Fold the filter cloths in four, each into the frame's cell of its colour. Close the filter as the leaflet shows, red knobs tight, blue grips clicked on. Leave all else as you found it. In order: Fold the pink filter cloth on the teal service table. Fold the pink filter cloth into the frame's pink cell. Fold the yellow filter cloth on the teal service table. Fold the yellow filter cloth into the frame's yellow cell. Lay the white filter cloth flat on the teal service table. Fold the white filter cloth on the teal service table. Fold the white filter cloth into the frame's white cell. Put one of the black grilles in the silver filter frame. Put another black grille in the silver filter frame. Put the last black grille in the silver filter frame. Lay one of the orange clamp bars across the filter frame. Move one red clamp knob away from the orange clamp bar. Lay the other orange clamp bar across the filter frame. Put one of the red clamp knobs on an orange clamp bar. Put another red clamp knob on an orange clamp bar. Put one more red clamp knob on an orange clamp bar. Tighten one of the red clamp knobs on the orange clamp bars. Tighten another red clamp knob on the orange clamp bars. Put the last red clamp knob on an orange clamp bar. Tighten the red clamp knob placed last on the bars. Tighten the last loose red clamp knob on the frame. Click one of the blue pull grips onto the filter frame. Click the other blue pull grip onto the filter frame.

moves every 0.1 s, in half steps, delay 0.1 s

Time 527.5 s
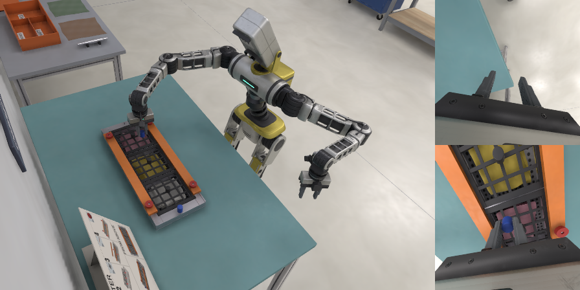C546 R439793534500600500411500455023e463737602 L622784452500600492600500500050e674739506

hold
hold
hold
hold
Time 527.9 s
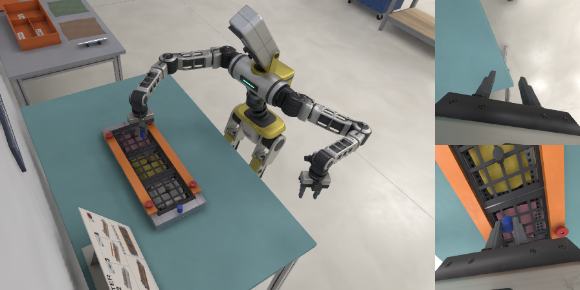C546 R439793534500600500411500455023e463737602 L622784452500600491600500500050e674739506

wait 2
R490500510
R479500525500498500500
R469502535500496500500
R463504541500494500500
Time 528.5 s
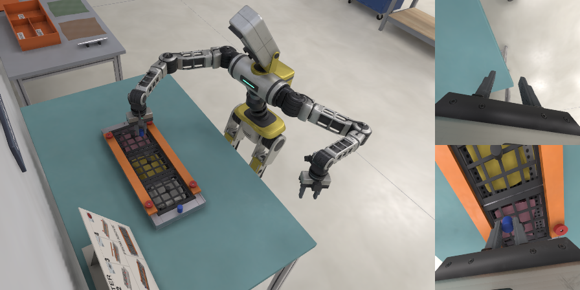C546 R436793537500600500411500454023e462737605 L622784452500600492600500500050e674739506

R460504542500494500500
R462504543500496500500
R462506543500496500500
R463508541500494500500
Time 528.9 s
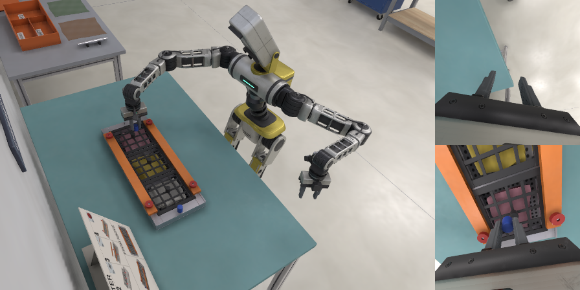C546 R428794547500600500413500450023e461738611 L622784452500600492600500500050e674739506

R463514541
R463518541500496500500
R463520541500494500500
R465522538e499502513
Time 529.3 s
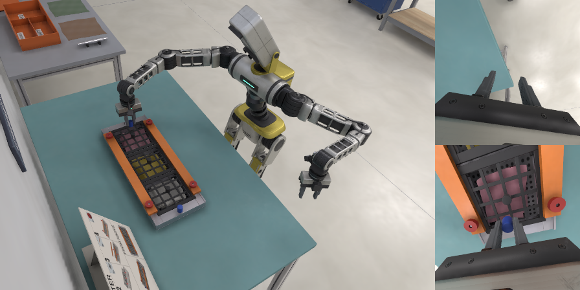C546 R419797556500600500415500447023e461739615 L622784452500600492600500500050e674739506

R473520528501498503500
R482512520501498503500
R492506509500498500500
hold
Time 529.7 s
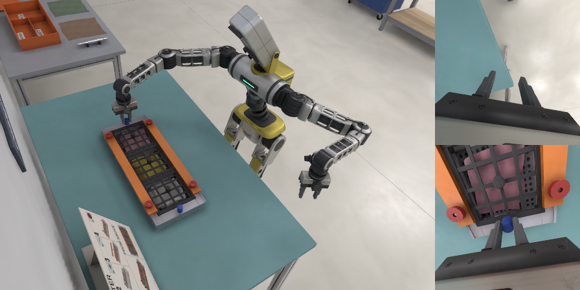C546 R414800561499600500416500445023e461740617 L622784452500600491600500500050e674739506

hold
hold
R498502503
R493502508
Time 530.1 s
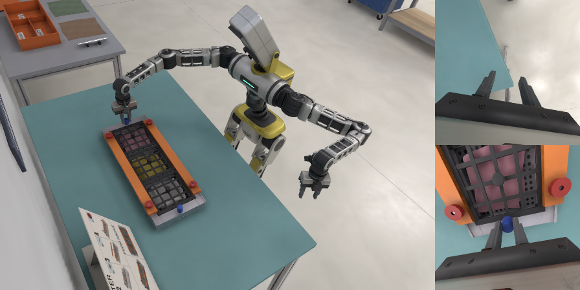C546 R414800561500600500416500445023e461740616 L622784452500600492600500500050e674739506

R489502512
R489502515
R488504516
R488504516
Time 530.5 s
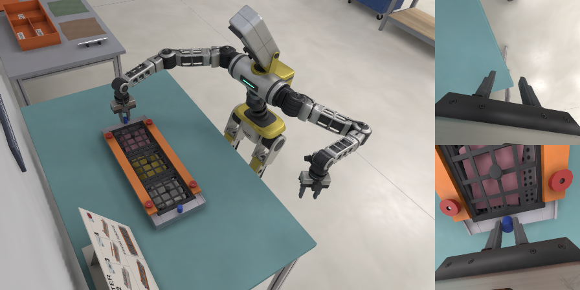C546 R412801564500600500416500445023e460740617 L622784452500600491600500500050e674739506

R490502513
R493502508
R496500503
hold
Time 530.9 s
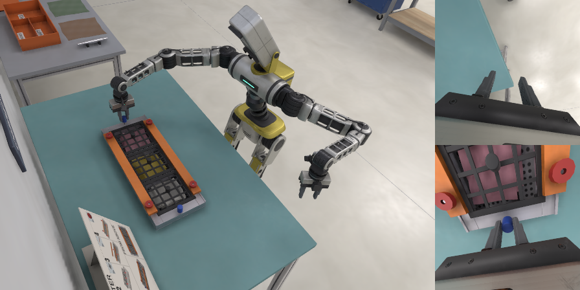C546 R410802566500600500416500445023e460741618 L622784452500600491600500500050e674739506

hold
R500500500
hold
R500504500
R500506500
R499508502
R499508502
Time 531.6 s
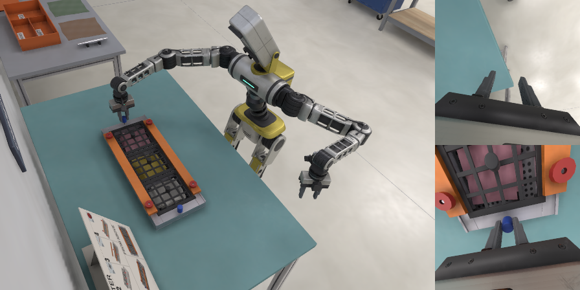C546 R410802566500600500416500445023e461741618 L622784452500600491600500500050e674739506

R500508500
R500508500
hold
hold
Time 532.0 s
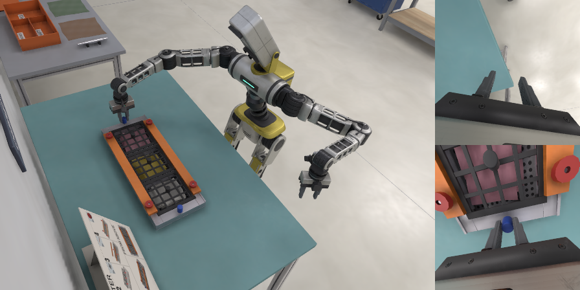C546 R410804567500600500416500445023e461742618 L622784452500600492600500500050e674739506

hold
R500504500
R500508500
R500510500
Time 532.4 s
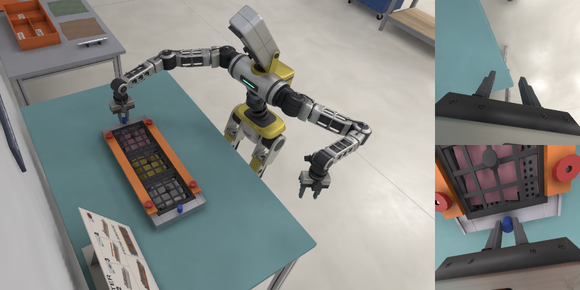C546 R410805567500600500416500445023e461742618 L622784452500600491600500500050e674739506

R500510500
R500510500
R500510500
R500510500
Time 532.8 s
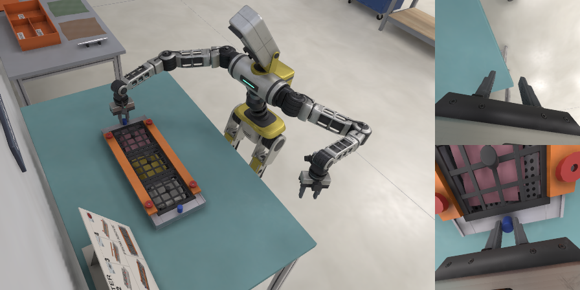C546 R410807567500600500416500445023e461743617 L622784452500600491600500500050e674739506

R500514500
R500518500
R500522500
hold
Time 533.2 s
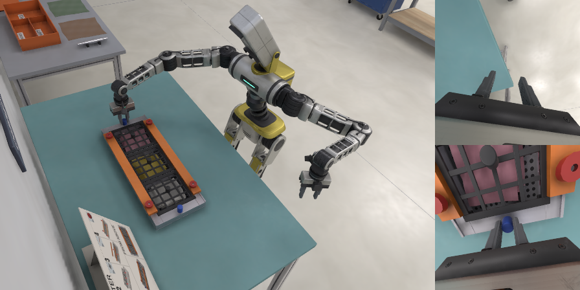C546 R410807567499600500416499445023e461743617 L623784452500600491600500500050e674738506

hold
R500516500
R500510500
R500506500
R500502500
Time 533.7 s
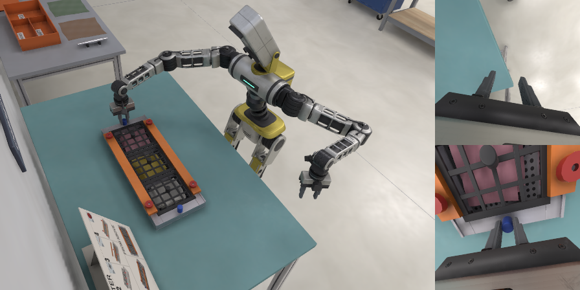C546 R410807567499600500416499445023e461743617 L622784452500600491600500500050e674739506

R500498500
R500494500
R500492500
hold
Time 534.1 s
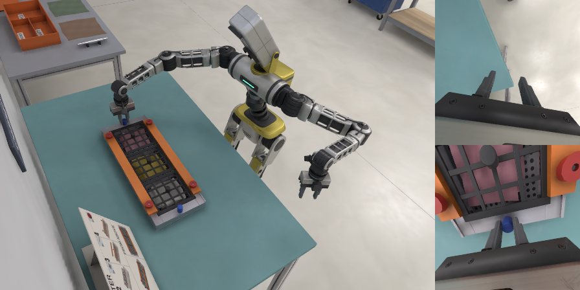C546 R410807567500600500416500445023e461743618 L622784452500600492600500500050e674739506

hold
R500496500
R500498500500500500523
hold
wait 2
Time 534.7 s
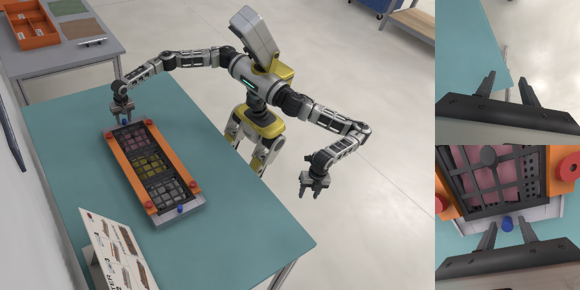C546 R410806567500600500416500445046e461743617 L622784452500600491600500500050e674738506

hold
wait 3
R502478501
R502454501500500500505
R502438501
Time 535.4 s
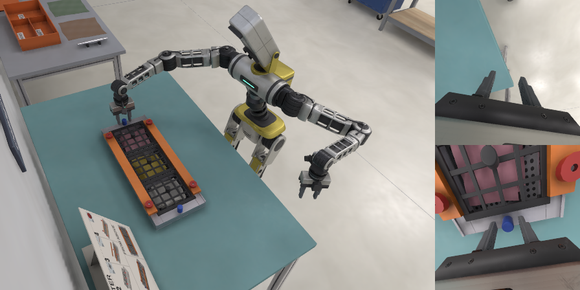C546 R410804567500600500416500445046e461741618 L622784452500600492600500500050e674739506

R503436502500500500504e497466510
R507444508
R511454518500500500505
R517460528
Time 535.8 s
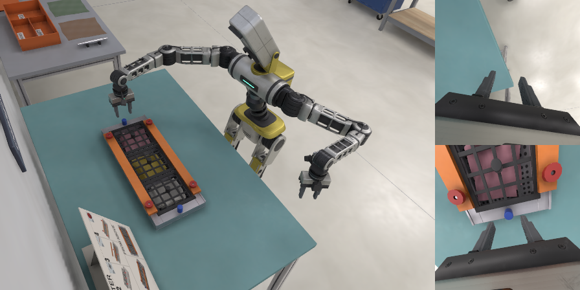C546 R411791568499600500416499445060e460735623 L622784452500600492600500500050e674739506

R522464538501500498505
R528466548
R532470557500500500504
R535474568
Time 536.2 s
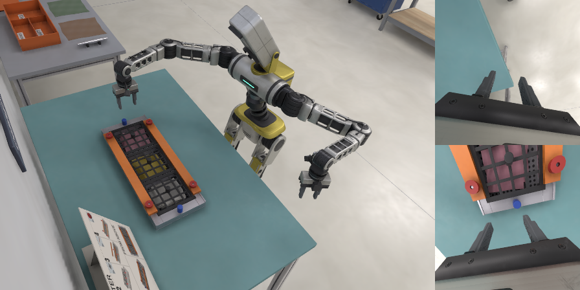C546 R417783577500600500416500445069e461733636 L622784452500600492600500500050e674739506

R539476577501500498505
R544478585
R547482588
R541488578
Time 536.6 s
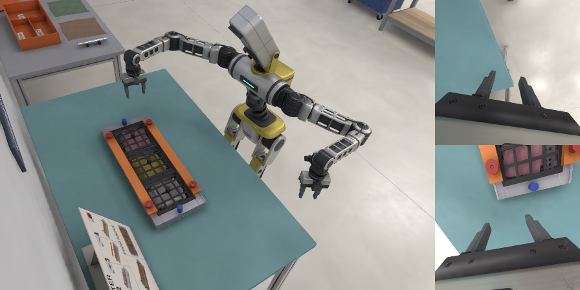C546 R426778594500600500416500445074e467733655 L622784452500600492600500500050e674739506

R535494564500500500504
R530498556
R529498555
R528498552
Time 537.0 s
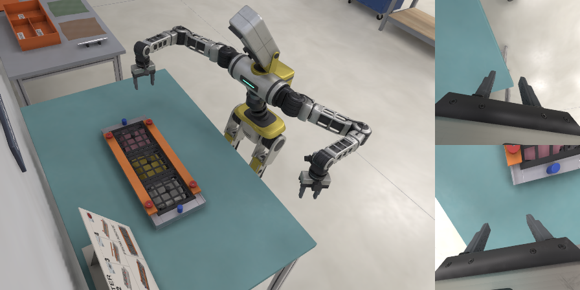C546 R433777608499600500416499445078e475733668 L622784452500600492600500500050e674739506

R525498546
R515500527
R505500507499500497503
R500500500
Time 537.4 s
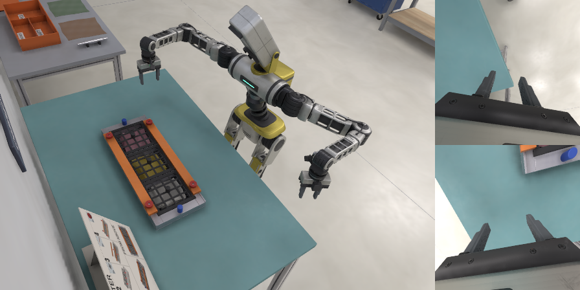C546 R437776616499600500416499445078e479733673 L622784452500600491600500500050e674739506

hold
hold
hold
hold
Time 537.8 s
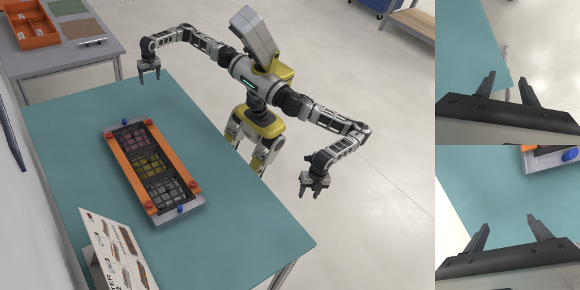C546 R437776616500600500416500445081e479733673 L622784452500600491600500500050e674739506

hold
hold
hold
hold
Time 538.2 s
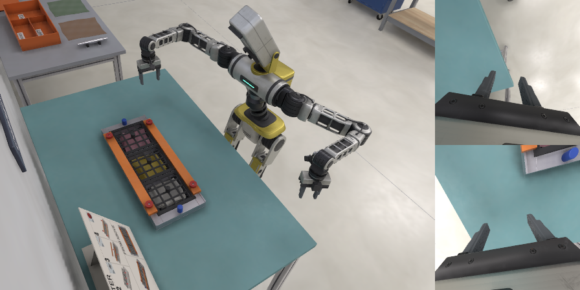C546 R437776616500600500416500445081e479733673 L622784452500600491600500500050e674739506

hold
hold
hold
hold
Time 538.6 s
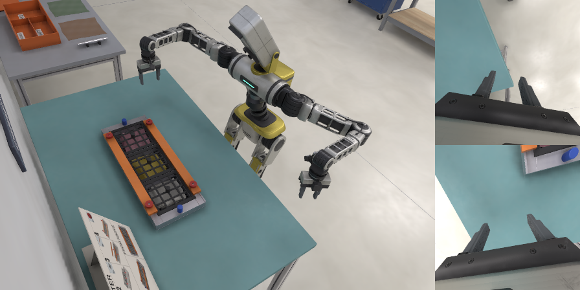C546 R437776616500600500416500445081e479733673 L622784452500600491600500500050e674739506

done
